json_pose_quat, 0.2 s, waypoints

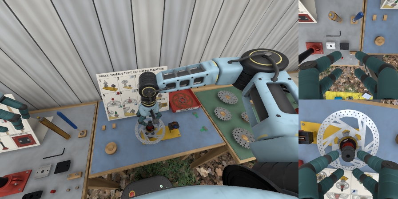R 389 -69 929, 0 0 -100, -13 99 0, 30, tips 19 -24 131, 19 23 131, -19 16 129, -19 -16 129. L 369 352 1098, 0 0 -100, 0 -100 0, 24, tips 19 20 131, 19 -20 131, -19 -20 131, -19 20 131. Base. Camera 130 -15 1383, 64 -14 -76, -21 -98 0
{"right": {"position": [0.389, -0.069, 0.929], "rotation": [0.001, 0.067, -0.998, 0.001], "gripper": 0.030, "thumb": [0.019, -0.024, 0.131], "index": [0.019, 0.023, 0.131], "middle": [-0.019, 0.016, 0.129], "ring": [-0.019, -0.016, 0.129]}, "left": {"position": [0.369, 0.352, 1.098], "rotation": [0.000, -1.000, 0.000, 0.001], "gripper": 0.024, "thumb": [0.019, 0.020, 0.131], "index": [0.019, -0.020, 0.131], "middle": [-0.019, -0.020, 0.131], "ring": [-0.019, 0.020, 0.131]}, "base": [0.000, 0.000, 0.000]}

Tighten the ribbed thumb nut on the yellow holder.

{"right": {"position": [0.389, -0.068, 0.929], "rotation": [0.001, 0.094, -0.996, 0.001], "gripper": 0.031, "thumb": [0.019, -0.023, 0.131], "middle": [-0.019, 0.022, 0.131], "ring": [-0.019, -0.022, 0.131]}, "left": {"index": [0.019, -0.020, 0.132], "middle": [-0.019, -0.020, 0.132]}}
